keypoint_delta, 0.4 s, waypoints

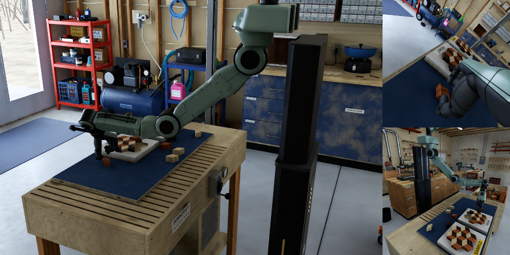R -392 774 1648, 0 100 1, 35 -1 94, 22, tips 22 28 129, 22 85 130, 8 53 89, -14 49 80. Base. Camera 827, 0 36 93, 100 0 0

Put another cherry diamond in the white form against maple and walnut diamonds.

R499514502501499503498499495t500501500i500499500m500500500r500500500 B500500500
